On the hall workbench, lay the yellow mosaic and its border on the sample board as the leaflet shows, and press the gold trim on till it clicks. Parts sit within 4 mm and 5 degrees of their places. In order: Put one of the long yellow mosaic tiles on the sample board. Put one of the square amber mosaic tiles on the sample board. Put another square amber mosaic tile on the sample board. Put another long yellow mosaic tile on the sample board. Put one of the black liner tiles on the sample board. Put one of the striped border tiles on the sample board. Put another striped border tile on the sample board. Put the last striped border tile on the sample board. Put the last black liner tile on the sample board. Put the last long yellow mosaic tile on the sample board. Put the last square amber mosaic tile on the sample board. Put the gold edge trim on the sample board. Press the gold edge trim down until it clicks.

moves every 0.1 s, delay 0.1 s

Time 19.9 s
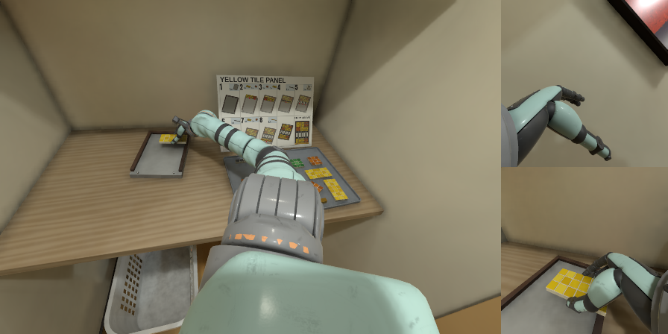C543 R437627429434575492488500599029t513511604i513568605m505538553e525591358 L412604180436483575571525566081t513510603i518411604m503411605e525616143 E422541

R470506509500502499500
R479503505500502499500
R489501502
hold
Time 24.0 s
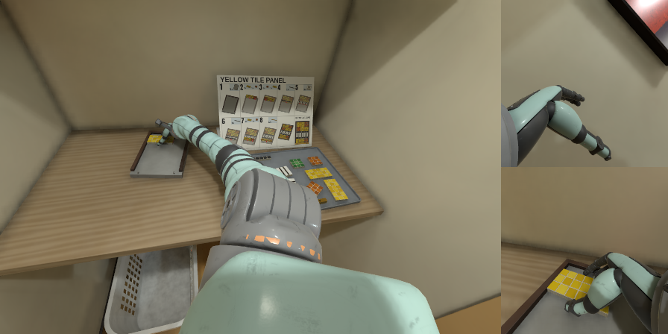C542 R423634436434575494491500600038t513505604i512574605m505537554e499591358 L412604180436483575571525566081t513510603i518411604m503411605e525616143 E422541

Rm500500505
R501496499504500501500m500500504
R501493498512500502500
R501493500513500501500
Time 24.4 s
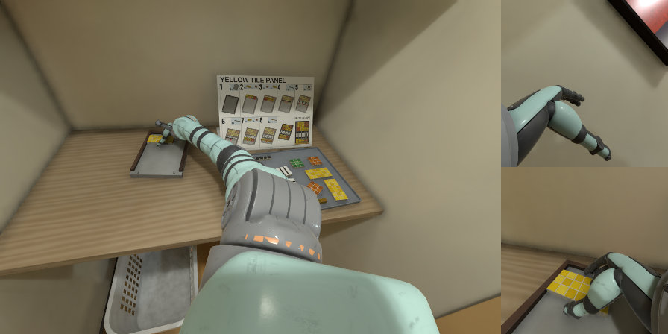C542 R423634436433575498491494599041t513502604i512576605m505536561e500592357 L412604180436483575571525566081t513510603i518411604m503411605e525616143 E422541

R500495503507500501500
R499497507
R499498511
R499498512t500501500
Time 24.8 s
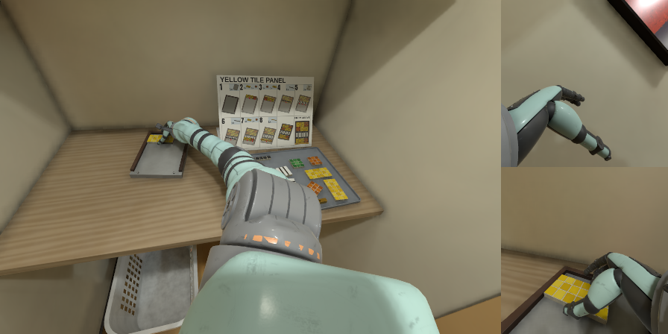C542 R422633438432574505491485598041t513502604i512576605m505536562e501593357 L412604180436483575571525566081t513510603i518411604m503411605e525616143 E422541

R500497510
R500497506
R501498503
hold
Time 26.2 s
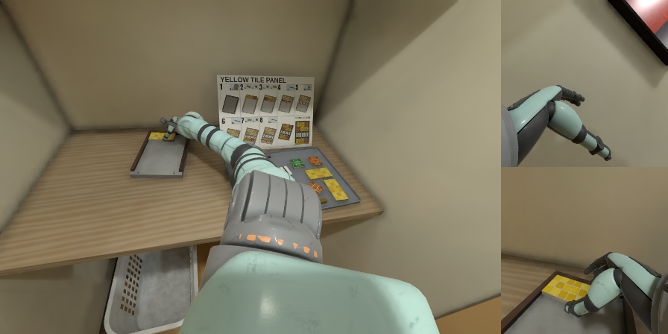C543 R431628437433574508496486599039t512505605i512576605m505536562e513592359 L412604180436483575571525566081t513510603i518411604m503411605e525615142 E422541

R547494474498506501500
R547495474499506500500e551507481
R547495474499506500500e548505478
R547495474498506500500e544505475
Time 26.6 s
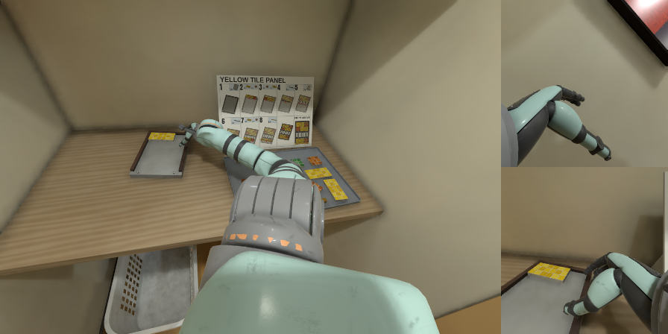C542 R451625426434574513506488599040t513503605i512576605m505536562e537597351 L412604180436483575571525566081t513510603i518411604m503411605e525616143 E422541

R547495475498507501500e541504473
R548497476499507501500e539502471
R548498477499507500500
R548498478498507500500
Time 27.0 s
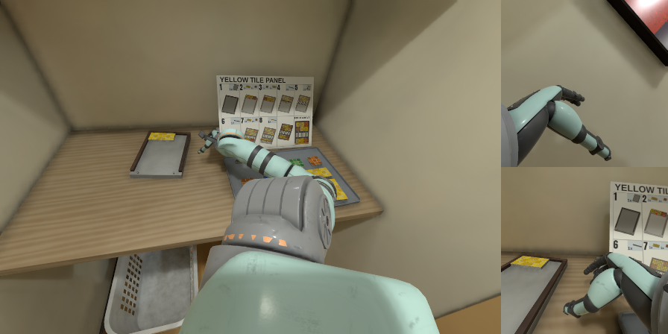C542 R469624417434573518515490598040t513503605i512576605m505536562e556599339 L412605180436483575571525566081t513510603i518411604m503411605e525616143 E422541

R548499478498507500500
R549500478498507500500
R549500479499507500500e530490463
R548499479499507500500
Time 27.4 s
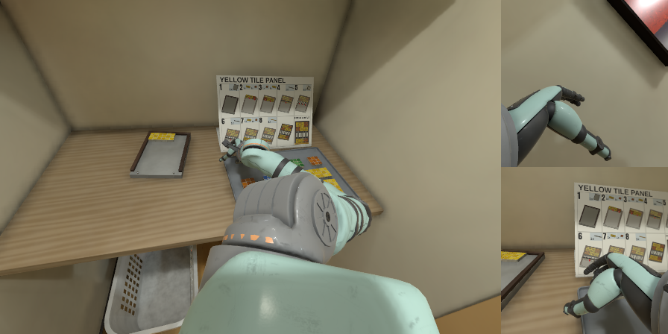C542 R493624406437574524527492596040t512503605i512576605m505536562e570598324 L412605180436483575571525566081t513510603i518411604m503411605e525616143 E422541

R548499479498507500500
R548500479498507500500
R548499479499507500500
R548499479499507500500e512492455
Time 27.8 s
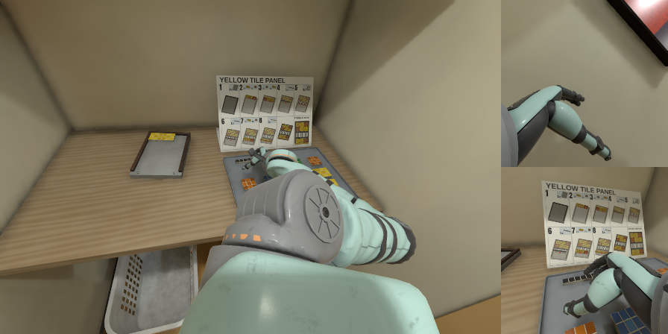C542 R512624398439574529536494593040t512503605i512576605m505536562e581592306 L412605180436483575571525566081t513510603i518411604m503411605e524616143 E422541

R548500480498507500500e504500454
R548502482498507500500
R548504483499508500500
R548506485499508500500
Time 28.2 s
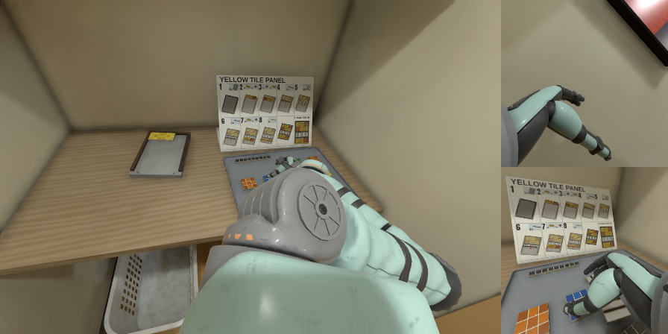C542 R537624388443574534548496588040t512503605i512576605m505536562e585589287 L412604180436483575570525566081t513510603i518411604m503411605e525616143 E422541

R548506486498508501500
R549507485498508500500e500489475
R546506486499507500500e495499477
R541505488499506500500e493504481
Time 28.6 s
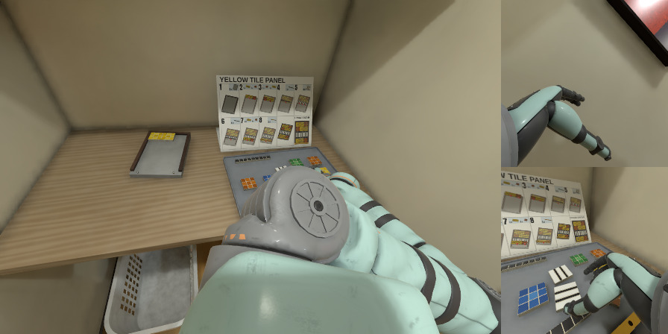C542 R559627382447575540558498581040t512503605i512576605m505536562e586582275 L412604180436483575570525566081t513510603i518411604m503411605e525616143 E422541

R533504490499505500500e494504487
R523503493499504500500e496503493
R514502496499503499500
hold
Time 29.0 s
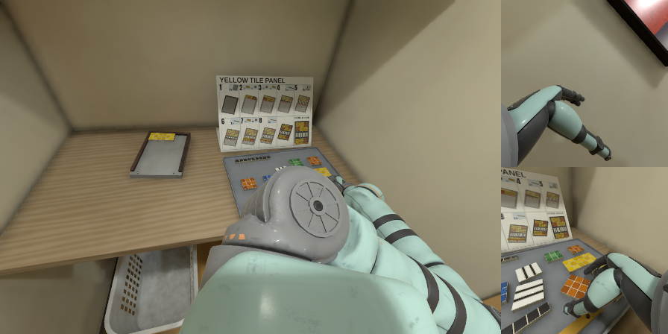C542 R575630377449575543564500577040t512503605i512576605m505536562e584583268 L412604180436483575571525566081t513510603i518411604m503411605e524616143 E422541

hold
hold
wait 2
R498499501
R497500501
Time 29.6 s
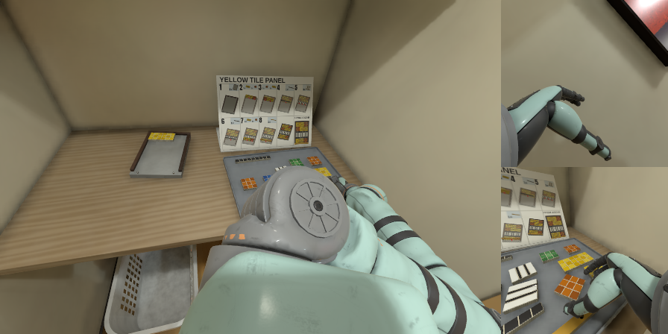C542 R576630377450575543565500576040t512503605i512576605m505536562e584583268 L412604180436483575571525566081t513510603i518411604m503411605e524616143 E422541

hold
hold
R497503508
R494508515500499500500
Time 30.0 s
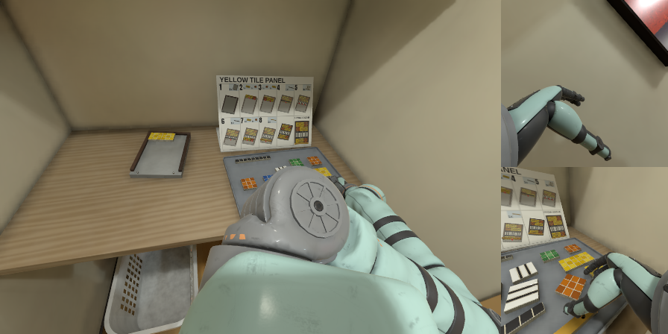C542 R576630377450575543565500576040t512503605i512576605m505536562e584584268 L412604180436483575571525566081t513510603i518411604m503411605e524616143 E422541

R493511516
R495512513
R497511507500500500500
R498509501
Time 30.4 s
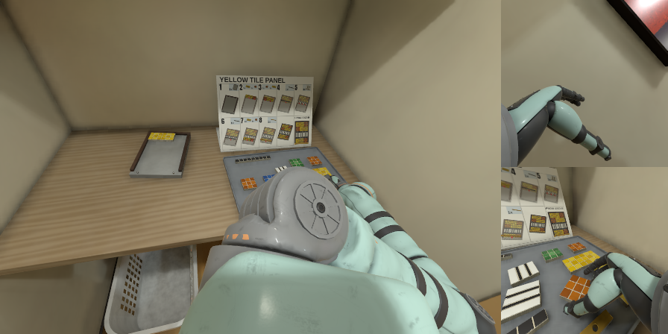C542 R574635383450575542564500577040t512503605i512576605m505536562e583588274 L412604180436483575571525566081t513510603i518411604m503411605e524616143 E422541

R499504499
hold
hold
hold
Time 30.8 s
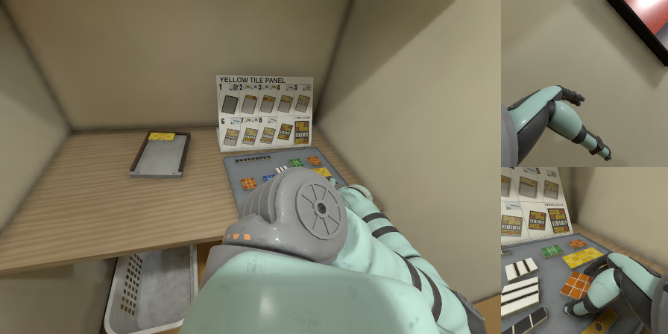C542 R574638384449575542564500577040t513503605i512576605m505536562e583590275 L412604180436483575571525566081t513510603i518411604m503411605e524616143 E422541

Rt500504500i501494500
Rt500510500
Ri500494500
Rt500502500i500495500
Rt499497500i500499500
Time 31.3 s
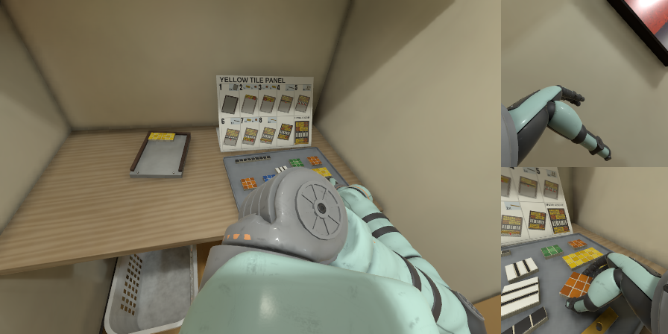C542 R573638384449575542564500577031t513510605i513570605m505536562e583590275 L412604180436483575571525566081t513510603i518411604m503411605e525616143 E422541

Rt499502500i500494500
Rt500509499i501489499m500500498
Rt500513499i501487499m500500497
R499495501
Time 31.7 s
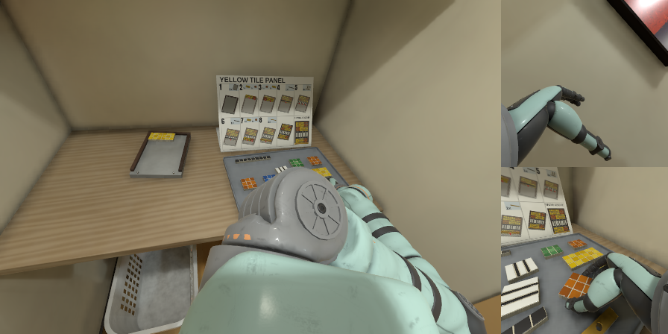C542 R573638384449575542564500577030t513509605i513567605m505536561e583590275 L412604180436483575571525566081t513510603i518411604m503411605e524616143 E422541

R499488501t500515498i501486498m500500497
R489483501500498499500
R471480503499494499500m500500497
R458481505499492498500i501485498
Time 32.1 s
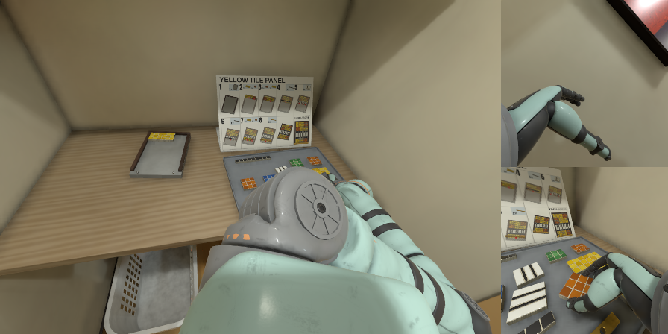C542 R570633384449576541562500578029t513510605i513567605m505536557e583589275 L412604180436483575570525566081t513510603i518411604m503411605e524616143 E422541

R453484506500491498500
R451487506500491498500m500500498
R451488505499491498500
R451489507499491498500
